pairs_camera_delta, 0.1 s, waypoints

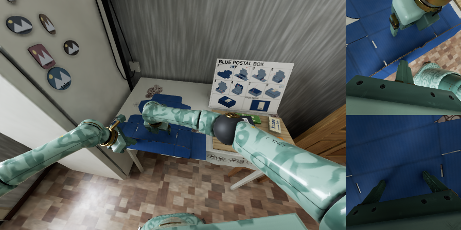R -75 90 678, 4 49 87, 98 13 -12, 100. L -185 127 576, 42 32 85, 61 59 -53, 0. Base. Head -6 49. Camera 1335, 0 -66 -75

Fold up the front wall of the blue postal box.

R: position x=+1 y=+7 z=+7 rotation rx=+0.0 ry=-0.7 rz=-0.3 grip=+1 | L: position x=+5 y=-14 z=+28 rotation rx=+2.0 ry=+0.9 rz=-2.2 grip=+1 | base forward=+0 left=+0 turn_left=+0.0 | head pan=+0.6 tilt=-0.1
